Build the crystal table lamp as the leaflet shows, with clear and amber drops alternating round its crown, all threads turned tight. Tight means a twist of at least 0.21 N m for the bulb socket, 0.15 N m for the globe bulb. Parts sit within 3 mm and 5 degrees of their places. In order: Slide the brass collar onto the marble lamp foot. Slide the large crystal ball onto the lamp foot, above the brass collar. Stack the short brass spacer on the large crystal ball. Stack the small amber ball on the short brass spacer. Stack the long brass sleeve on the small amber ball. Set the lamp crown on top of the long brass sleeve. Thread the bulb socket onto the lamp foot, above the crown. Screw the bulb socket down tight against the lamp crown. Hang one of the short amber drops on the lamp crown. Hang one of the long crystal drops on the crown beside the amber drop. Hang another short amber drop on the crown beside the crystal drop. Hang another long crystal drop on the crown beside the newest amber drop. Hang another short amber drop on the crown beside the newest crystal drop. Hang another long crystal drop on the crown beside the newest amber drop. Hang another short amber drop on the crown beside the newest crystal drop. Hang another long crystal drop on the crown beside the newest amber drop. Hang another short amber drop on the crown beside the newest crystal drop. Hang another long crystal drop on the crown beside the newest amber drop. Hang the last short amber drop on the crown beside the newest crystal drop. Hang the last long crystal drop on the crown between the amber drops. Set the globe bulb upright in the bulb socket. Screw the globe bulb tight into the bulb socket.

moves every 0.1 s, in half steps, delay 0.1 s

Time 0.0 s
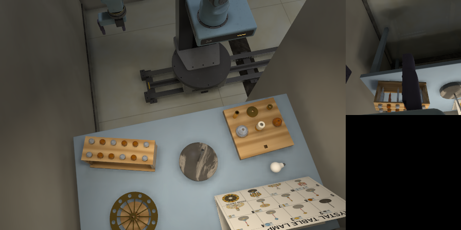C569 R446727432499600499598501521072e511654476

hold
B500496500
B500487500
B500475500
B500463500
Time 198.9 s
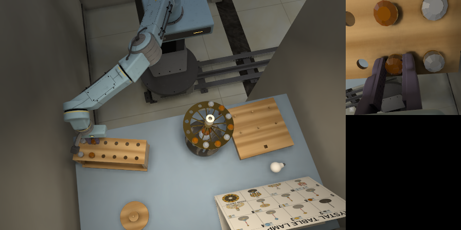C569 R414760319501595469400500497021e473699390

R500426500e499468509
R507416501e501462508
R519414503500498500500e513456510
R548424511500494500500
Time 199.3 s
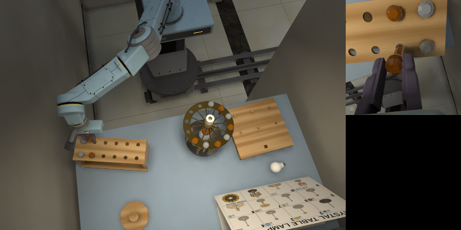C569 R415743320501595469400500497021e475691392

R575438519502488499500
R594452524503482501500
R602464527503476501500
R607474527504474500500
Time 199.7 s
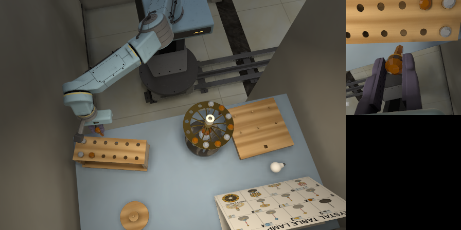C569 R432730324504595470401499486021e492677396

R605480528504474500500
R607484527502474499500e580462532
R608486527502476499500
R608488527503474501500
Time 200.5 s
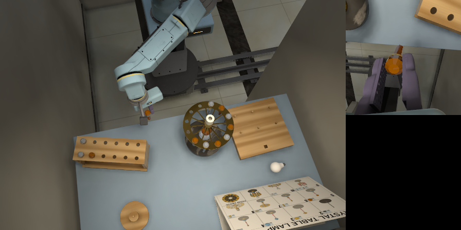C569 R480723336514596476414500449021e523660413

R605488528499476498500e552478548
R607488527499476498500e550480547
R605488528499476498500e544480549
R605486528499474498500e540480549
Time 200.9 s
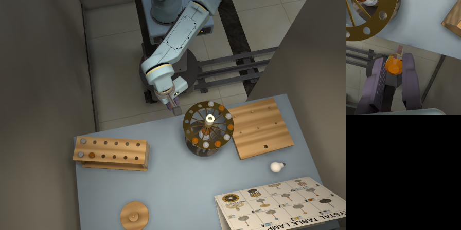C569 R503721343519596478425500434021e534655424

R598488527499476498500
R575492519499482498500
R551494514499488498500
R526496506
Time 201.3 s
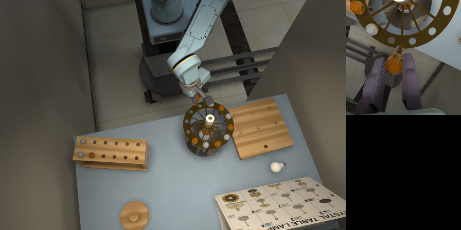C569 R522718348524595481437500423021e540652432

R510498502500498500500
R500500500
hold
R498502501
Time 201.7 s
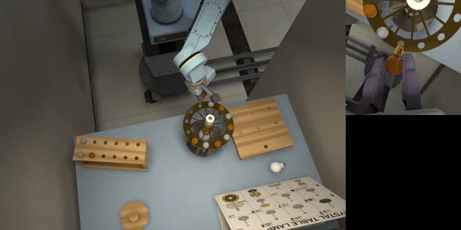C569 R524718348524595481438500422021e540652432

R499516503501500502500
R500530504500500504500
R499536503
R499538503
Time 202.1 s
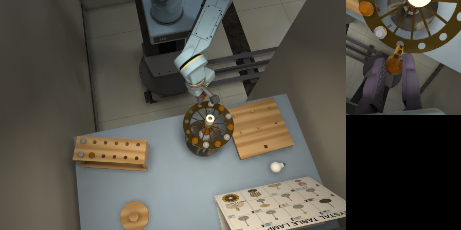C569 R524724349522596481438499422021e542654432

R500546500
R502554499
R498558501
R498552501
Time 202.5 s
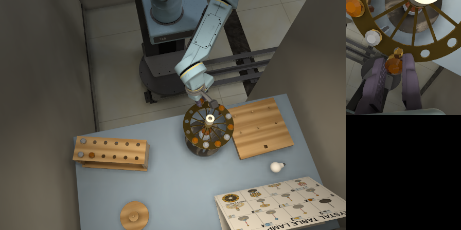C569 R524735349522596481438499422021e544659429

R500540500e512524486
R500528500
R500514500
R498502501500500500510
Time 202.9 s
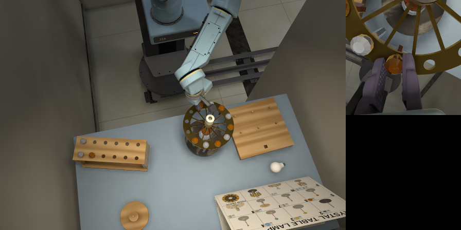C569 R524741349522596481438499422021e545662427

hold
hold
hold
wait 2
R498484496
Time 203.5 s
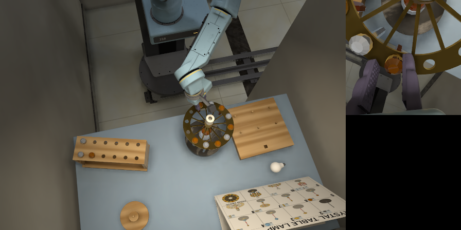C569 R524741349522596481438499422031e545662427

R495466493
R484442494500506500500
R471432493503514501500
R443444487503522501500
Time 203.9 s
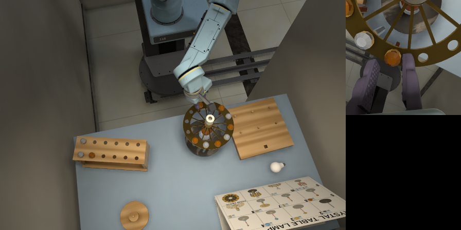C569 R521732348522596480435499424031e542658428

R412468480503526501500
R396488478503528501500
R393502477503528501500e462520455
R393512477503528501500e461528449
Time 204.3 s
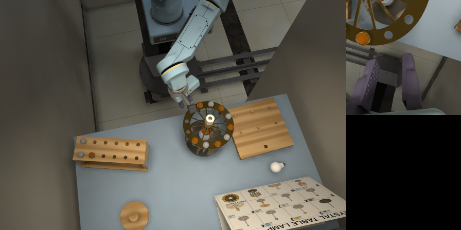C569 R502726344517596479422500438031e534659421

R393520477501528502500
R393524477501528502500
R398528477501528502500
R399532477501528502500
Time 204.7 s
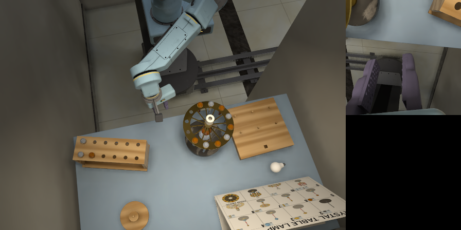C569 R479730339511597477410500456031e523666409

R399534477498528501500
R399536477498528501500
R400534479498528501500e443550456
R398534479498528501500
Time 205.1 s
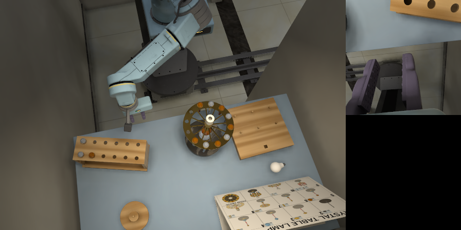C569 R456738333505597475403499477031e510676399

R398534479496528502500
R398534477496528500500
R398532479496528500500
R396530478496528502500
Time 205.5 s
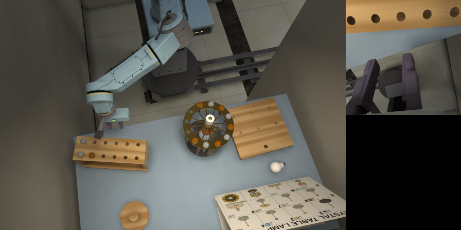C569 R434745328500596473400499499031e494686392

R398528477496528502500
R400528479496526500500e413558488
R406526483496524500500
R427520485496520500500
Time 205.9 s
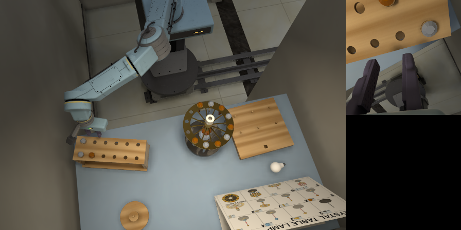C569 R411751324494596472402500519031e475698390

R448512489496514500500
R475504493
R492502497498502501500
hold
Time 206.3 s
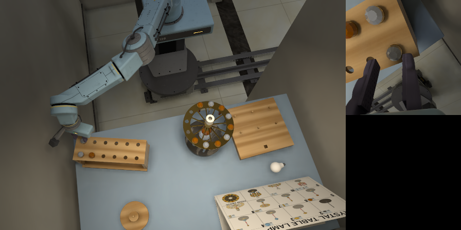C569 R402754322492595470404501528031e467702391

hold
R501516497
R502532495
R501538497
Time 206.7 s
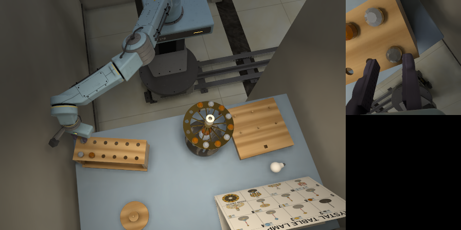C569 R402756322492595470404500528031e467704390

R500532500
R506518498
R507506497
hold
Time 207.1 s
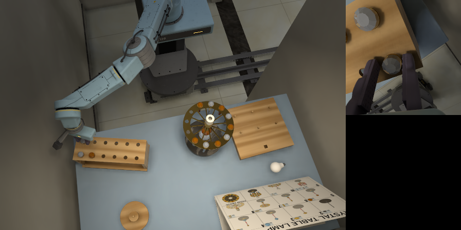C569 R403762321492595470404500528031e468706390

hold
R500500500500500500469
hold
hold
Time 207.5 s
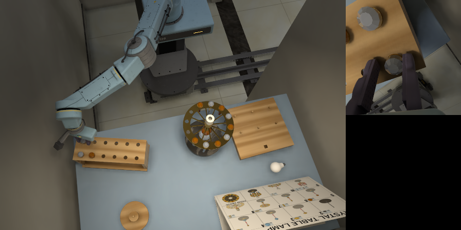C569 R403762321492595470404500528026e468706390

hold
hold
hold
hold
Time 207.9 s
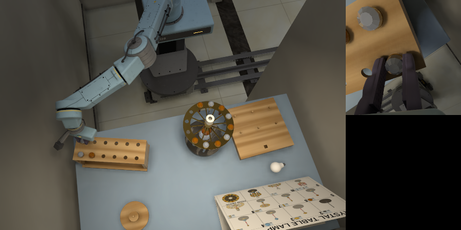C569 R403762321492595470404500528021e468706390

hold
R500484500
R500464500
R500442500
R500428500
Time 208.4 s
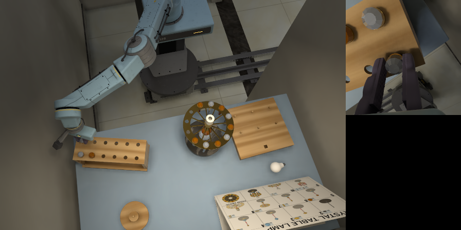C569 R403757321491595470404500528021e468702390

R500420500e493468509
R502416499
R509414501
R524414505
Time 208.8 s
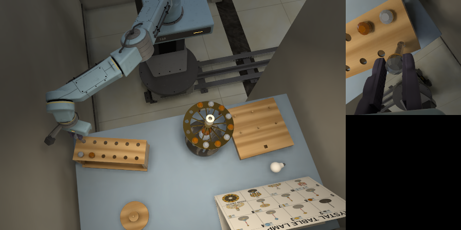C569 R403739321492595470404500528021e467694393

R554428510
R582444516
R599456520e610454504
R602466523503498501500e610462511
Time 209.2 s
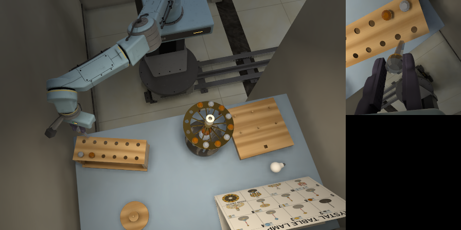C569 R417724324492595470404501528021e484682394

R602474523e606464517
R605476524e605466524
R607478523500498500500e601470530
R606482521e595476532
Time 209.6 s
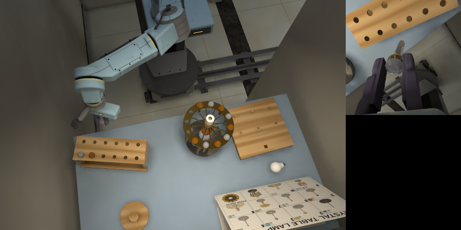C569 R439718329492595470404500527021e507675399

R607484523e595480536
R607486523e590484541
R605488524500498500500e587488542
R607488523
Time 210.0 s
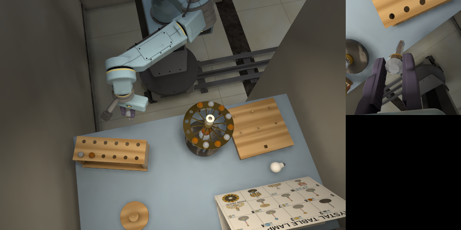C569 R463715334492595470403500526021e527671408

R606488521
R606488521
R606488521500498500500
R606488521
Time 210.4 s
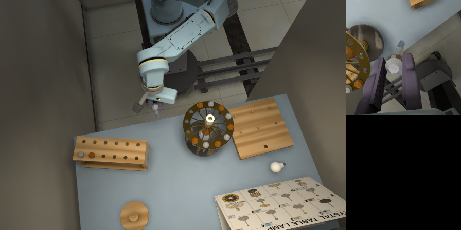C569 R486712339492595470403500525021e544670419

R603488520500498500500
R596490519
R578492515
R554494510e529510523
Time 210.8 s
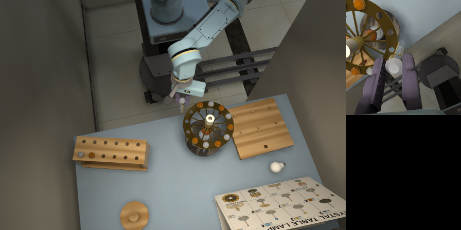C569 R508710344493595469403500524021e555670429

R526498505e515508509
R509500501e503502503
Re498500501
R500500500500498500500
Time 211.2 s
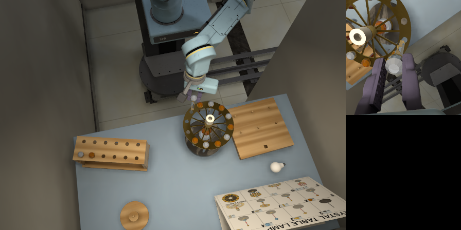C569 R514709344493595470403500524021e557672430

hold
hold
R495514504
R494530507503500501500
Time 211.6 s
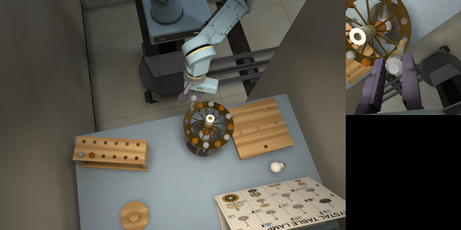C569 R514710345493595470403500523021e557672430

R496536506
R498538501
R500546500
R500556500
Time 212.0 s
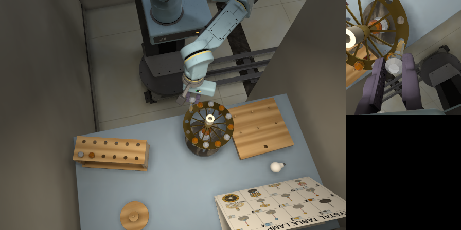C569 R513718345493595471403499523021e560676429

R498568501
R498576501
R498570501e518548491
R499556503
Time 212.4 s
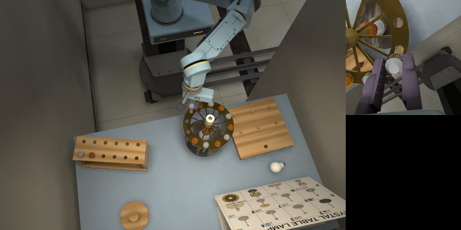C569 R513733345493595471403500523021e563685427

R501540502
R498526501
R498514501
R498504501500500500510
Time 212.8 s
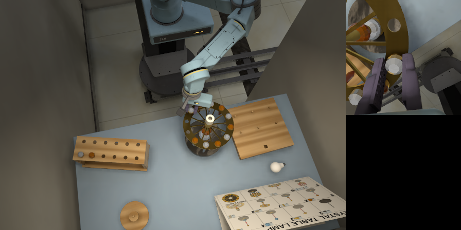C569 R513741345493595471403500523021e564689426

hold
hold
hold
hold
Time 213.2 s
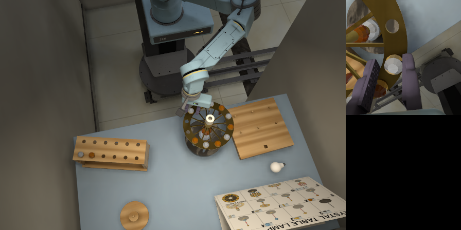C569 R513741346493595471403500523031e564689426

hold
R498484501
R494466500
R484444498
R472434490498500501500
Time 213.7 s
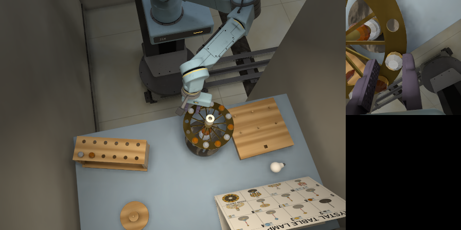C569 R512736346493595471403500523031e562684427

R446448479
R420472468498500501500
R404492462497498499500
R404504462496498500500e435502442
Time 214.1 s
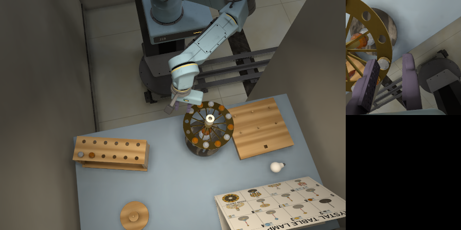C569 R498727340492595469403499523031e550678418

R402512463e432510441
R404520462498498501500e427512444
R404522462496498502500e426516446
R405526464e426520451
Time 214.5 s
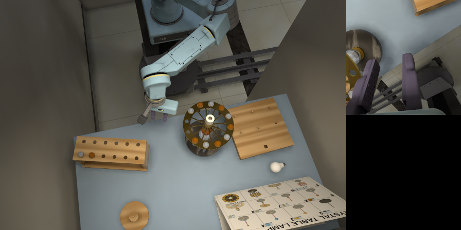C569 R476730332493594467402500521031e534681406

R407528463496498500500e422524452
R406532465
R407536465496498502500
R409536464496498502500
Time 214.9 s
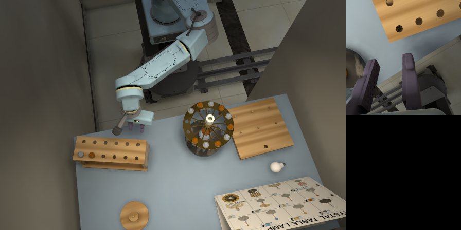C569 R455737324493593465402500520031e517687396

R407538465
R408538467496498500500
R410540466e406550476
R409538464
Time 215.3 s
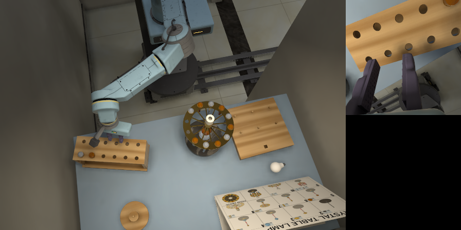C569 R435745316493592463402500519031e495696389

R412536465496498502500
R417530467
R437524474
R456518482497500499500
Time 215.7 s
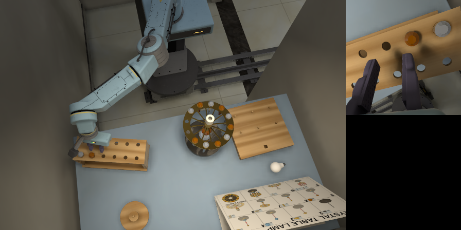C569 R416752308492592461402500518031e473706389

R476506490
R494502496
hold
hold
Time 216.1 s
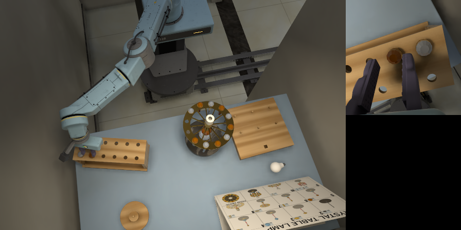C569 R412753306493591460402500518031e467707390

R500516500
R501534497
R501542497500498500500
R502534499
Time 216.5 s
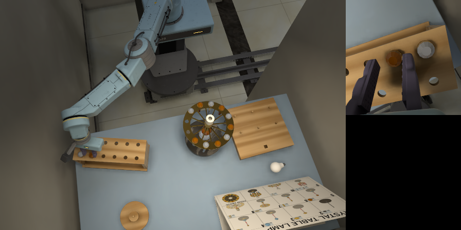C569 R412758306493591460402500518031e468710389

R504518500
R507506497
hold
hold
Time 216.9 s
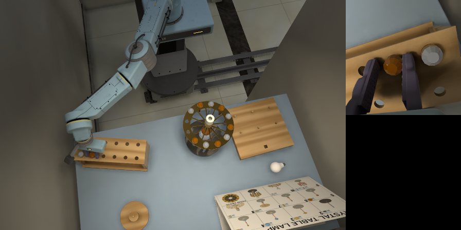C569 R413762306493591460402500518031e468712389

R501500502500500500469
hold
hold
hold
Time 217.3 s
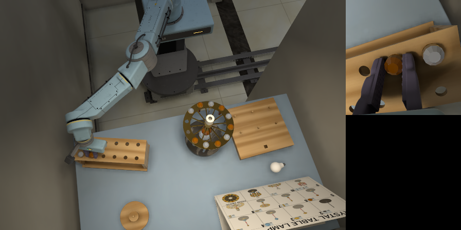C569 R413762306493591460402500518021e469711389

hold
hold
hold
hold
R500484500
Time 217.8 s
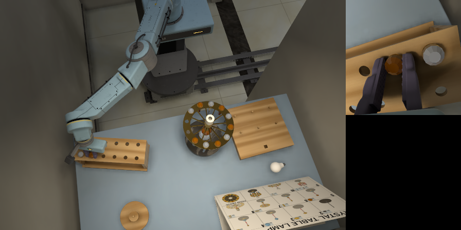C569 R413762306493591460402500518021e469711389

R499464498
R500442500
R500428500
R507418501e501464508
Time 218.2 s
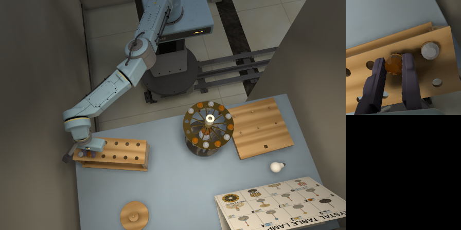C569 R413753306493591460402500517021e468705390

R518418506e517462504
R548426512500498500500
R576438521500496500500
R595452526501494502500
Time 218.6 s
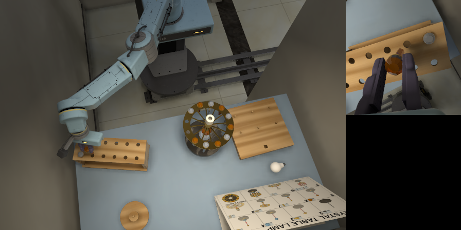C569 R420736308494591459401501516021e480694390

R598464529503494501500
R601470530502494499500e609460518
R604474531500494500500e607466523
R605480530500494500500e603468529
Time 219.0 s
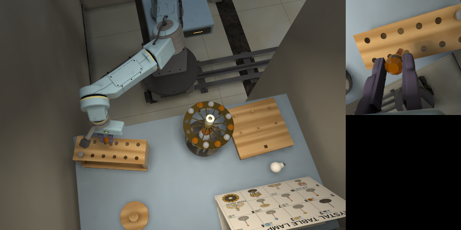C569 R442728314495591459401500512021e504685394

R605482530502494499500e596470534
R605484530502494499500e591474538
R605486530501492502500
R605488530501492502500
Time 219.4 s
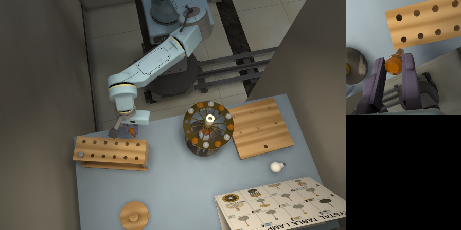C569 R465724321498591459400500507021e525679402

R604486531500494500500
R602486531502494499500
R604486531502494499500e573492550
R601486530500494500500
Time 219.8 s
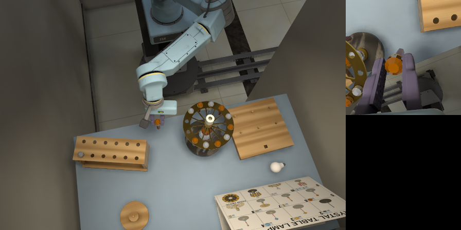C569 R488721328500591459400500502021e541675413

R596488527500494500500
R575490523500494500500
R550494516
R526498506
